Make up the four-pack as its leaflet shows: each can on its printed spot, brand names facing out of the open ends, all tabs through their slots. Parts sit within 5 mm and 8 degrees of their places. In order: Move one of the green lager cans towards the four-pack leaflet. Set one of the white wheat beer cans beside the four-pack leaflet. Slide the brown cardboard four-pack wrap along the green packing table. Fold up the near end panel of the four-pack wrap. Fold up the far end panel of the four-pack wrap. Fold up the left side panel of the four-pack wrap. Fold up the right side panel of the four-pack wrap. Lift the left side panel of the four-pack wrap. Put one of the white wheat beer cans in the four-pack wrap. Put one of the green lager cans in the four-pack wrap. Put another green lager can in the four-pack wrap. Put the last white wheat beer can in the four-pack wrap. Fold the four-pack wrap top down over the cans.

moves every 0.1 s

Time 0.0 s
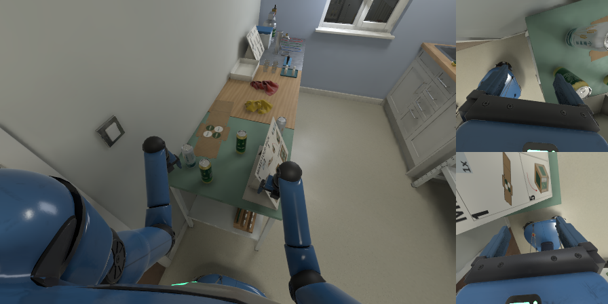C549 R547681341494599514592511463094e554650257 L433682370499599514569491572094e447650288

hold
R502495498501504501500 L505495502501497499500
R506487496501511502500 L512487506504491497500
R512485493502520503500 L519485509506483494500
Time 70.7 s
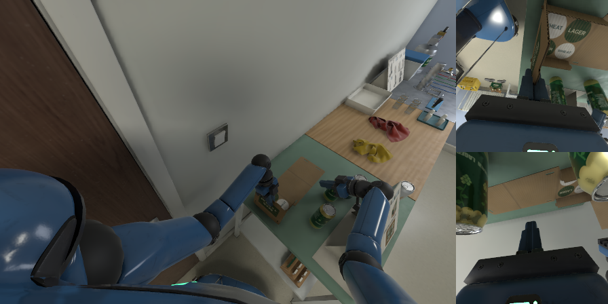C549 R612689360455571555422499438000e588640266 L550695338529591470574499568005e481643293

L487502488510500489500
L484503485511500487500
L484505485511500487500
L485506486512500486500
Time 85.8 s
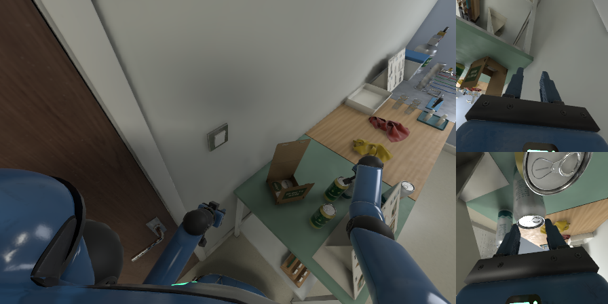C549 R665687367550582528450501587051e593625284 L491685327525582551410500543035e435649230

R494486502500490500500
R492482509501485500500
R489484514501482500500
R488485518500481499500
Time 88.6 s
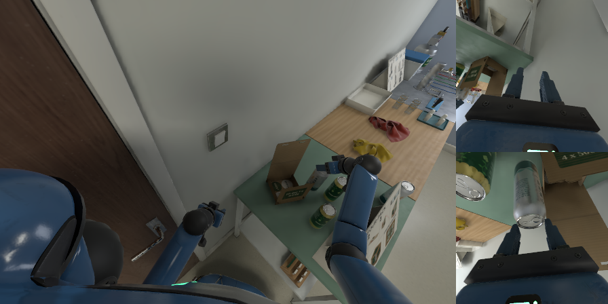C549 R612672373489582557402501481051e580640271 L491685327525582551410500543035e435649230

R500498498
hold
hold
hold
R492497498
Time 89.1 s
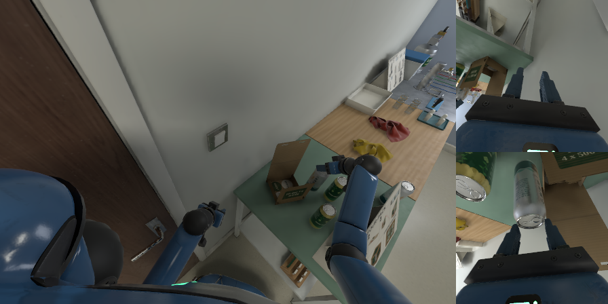C549 R612672372489582557402501481051e580640271 L491685327525582551410500543035e435649229

R483496496501499500500
R475497494
R470498492
R467498492
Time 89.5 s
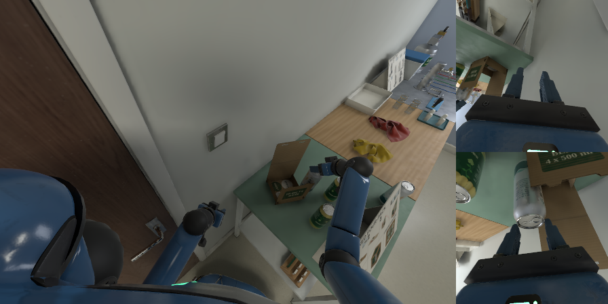C549 R602671370489581557402501480051e575644267 L491685327525582551410500543035e434649229

R467498493
R468498493500500501500
R468499492
R468498493
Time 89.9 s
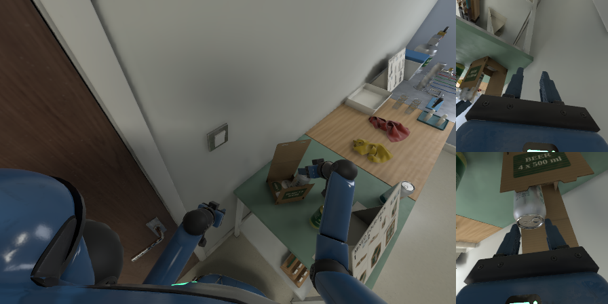C549 R590671368489582557402500480051e568647262 L491685327525582551410500543035e435649230

R469498493
R474499494
R479500495
R486501496
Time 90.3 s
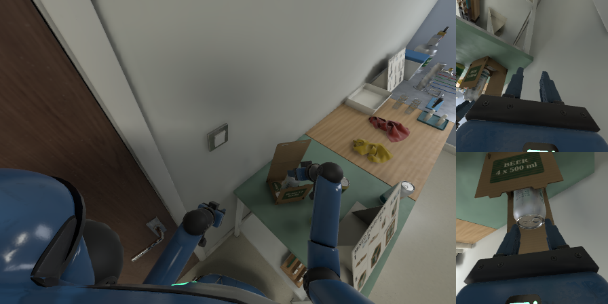C549 R577672365489581557402500480051e564650258 L491685327525582551410500543035e435649230

R490502497
R494506498
R496510498
R498513498
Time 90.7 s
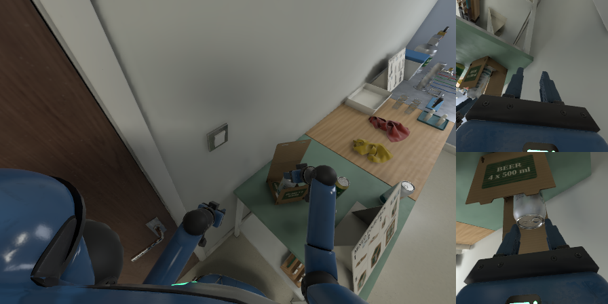C549 R573675364488581557402500480051e562650256 L491685327525582551410500543035e435649229

R499515498
R499516498
R499516498
R499512498
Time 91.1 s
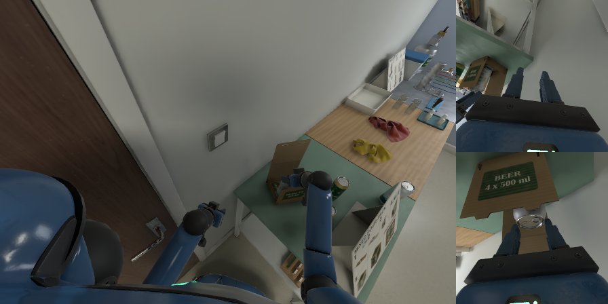C549 R573683364488581557402500480051e562651254 L491685327525582551410500543035e435649230

R500507499
R500502499
hold
R500498499
hold
R500499500500500500510
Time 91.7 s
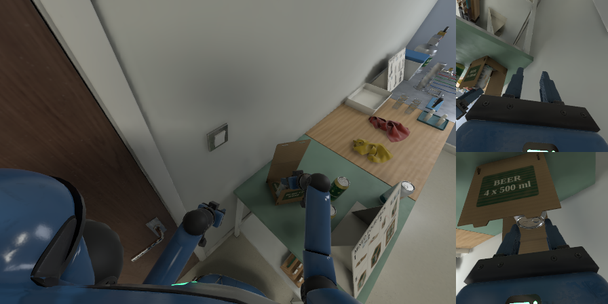C549 R573686364488581557402500480051e562651253 L491685327525582551410500543035e435649230

R500499500500500500508
hold
hold
hold
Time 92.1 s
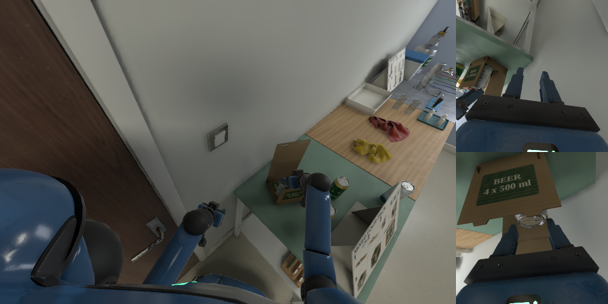C549 R573685364488581557402500480060e562651254 L491685327525582551410500543035e435649230

hold
R500500499
R500495499
R500488499
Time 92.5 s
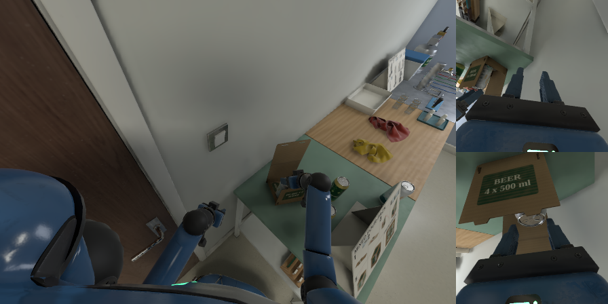C549 R573684364488581557402500480059e562651254 L491685327525582551410500543035e435649230

R500482497
R501480494
R501481494
R501484495
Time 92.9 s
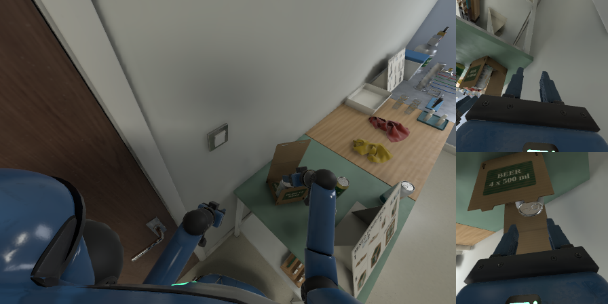C549 R573675362488581557402500480059e562651254 L491685327525582551410500543035e435649230

R501490497
hold
hold
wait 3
R500500501
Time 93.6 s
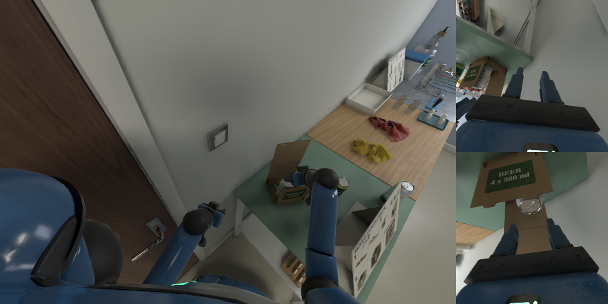C549 R573674361488581557402500480059e562651254 L491685327525582551410500543035e435649230

hold
hold
hold
R510494500498500499519
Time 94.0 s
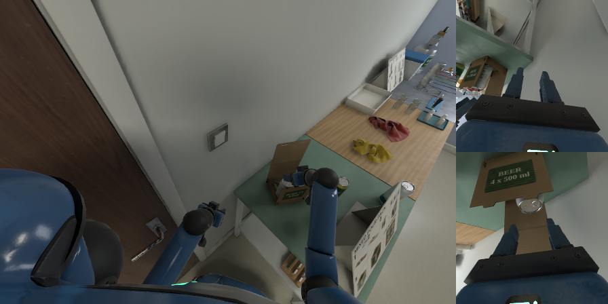C549 R573674361488581557402500480059e562651254 L491685327525582551410500543035e435649230

R524488500497499499500
R538490500495498498500
R548496501493498498500
R552499501492498498500
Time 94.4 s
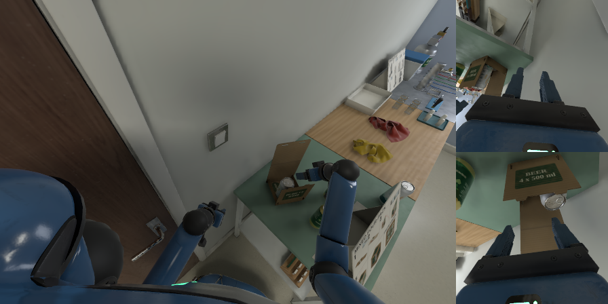C549 R592670362489587549403501477078e569648262 L491685327525582551410500543035e435649230

R552500501492498498500
R552499501492498497500
R552499500492498497500
R551499500492498498500
